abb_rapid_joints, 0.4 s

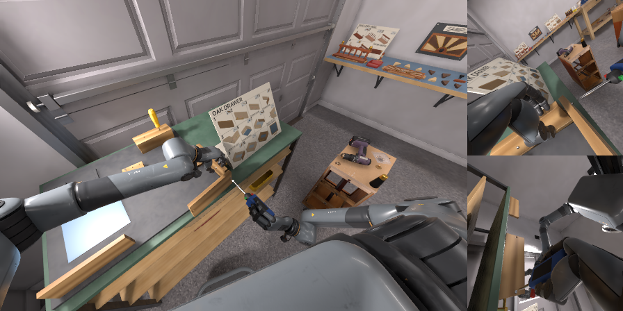R joints 3 66 -67 88 -146 -83 126, 330 -192 42, 93 36 8, -33 73 59, 36, tips 15 20 123, 26 70 125, 6 75 125, -14 68 122. L joints 63 40 -80 103 56 -34 19, 531 -92 97, 5 -13 -99, -40 91 -13, 30, tips 17 -24 123, 26 -71 125, 6 -71 124, -15 -70 121. Torso joints 722. Base. Camera 120 -25 635, 63 -22 -75, -33 -94 0
T_ROB_R: MoveAbsJ [2.9,66.1,-67.4,87.5,-145.9,-82.8,126.0], vmax, fine, tool0;
T_ROB_R: g_MoveTo 36.3;
T_ROB_R: Set_thumb [15.2,20.0,122.8];
T_ROB_R: Set_index [25.7,70.4,124.7];
T_ROB_R: Set_middle [5.6,75.2,124.5];
T_ROB_R: Set_ring [-14.4,67.5,121.5];
T_ROB_L: MoveAbsJ [62.7,40.2,-79.9,103.4,56.4,-34.1,18.7], vmax, fine, tool0;
T_ROB_L: g_MoveTo 30.4;
T_ROB_L: Set_thumb [17.2,-23.9,123.0];
T_ROB_L: Set_index [25.7,-70.9,124.7];
T_ROB_L: Set_middle [5.6,-70.6,124.1];
T_ROB_L: Set_ring [-14.6,-70.0,120.9];
Set_torso [722.0];
Set_base [0.0,0.0,0.0];

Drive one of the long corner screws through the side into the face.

T_ROB_R: MoveAbsJ [3.1,66.3,-67.3,87.6,-145.7,-82.6,126.3], vmax, fine, tool0;
T_ROB_R: g_MoveTo 21.7;
T_ROB_R: Set_thumb [21.6,65.0,103.9];
T_ROB_R: Set_index [23.7,42.7,114.6];
T_ROB_R: Set_middle [5.6,57.3,117.8];
T_ROB_R: Set_ring [-14.4,65.9,121.4];
T_ROB_L: MoveAbsJ [62.3,39.0,-81.6,101.3,57.8,-34.5,17.4], vmax, fine, tool0;
T_ROB_L: g_MoveTo 31.6;
T_ROB_L: Set_thumb [17.3,-23.8,123.0];
T_ROB_L: Set_index [25.8,-69.5,124.7];
T_ROB_L: Set_middle [5.6,-73.6,126.4];
T_ROB_L: Set_ring [-14.5,-69.2,120.9];
Set_torso [720.5];
